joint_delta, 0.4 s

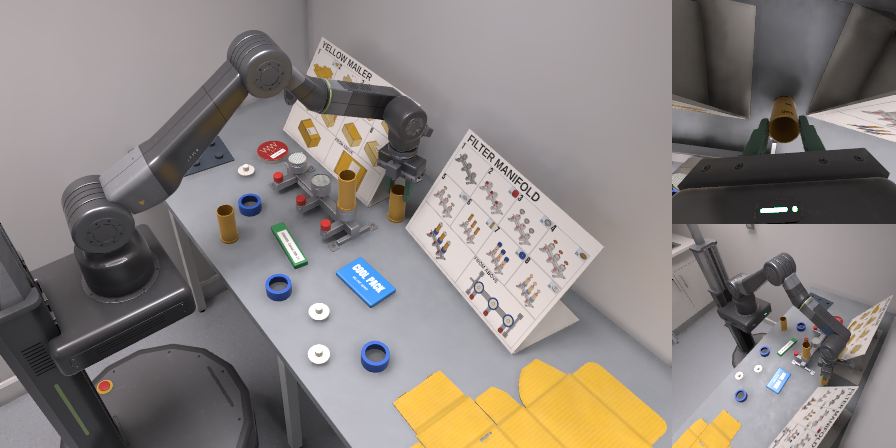R joints 7 65 49 0 66 -22, 729 -146 87, 0 0 -100, 26 -97 0, 41. Torso joints 490. Base. Camera -38 -951 1087, 41 57 -71, 82 -58 0

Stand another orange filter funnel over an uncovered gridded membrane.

R498475506500520481495 B500500500
